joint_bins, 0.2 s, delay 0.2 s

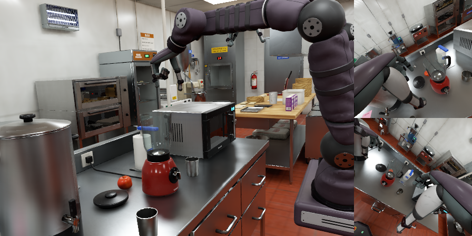R joints -51 1 8 80 -41 92 48, 410 -63 635, 0 0 -100, 100 0 0, 114, tips 15 -24 137, 21 109 141, 4 109 141, -13 110 136, -28 111 118. L joints 5 4 21 90 -23 46 21, 614 212 484, 13 -22 -97, -99 1 -13, 56, tips 15 7 139, 15 -91 140, 6 -35 80, -9 -32 70, -22 -31 63. Torso joints 527. Camera 65 1056 537, 52 -84 -17, -86 -51 -6

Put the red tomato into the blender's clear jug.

128 128 128 128 128 128 128 255 128 128 128 128 128 128 128 128 128 128 128 128 128 128 128 136 147 129 122 138 106 116 126 128 128 128 128 128 128 128 128 128 128 128 128 128 128 128 128
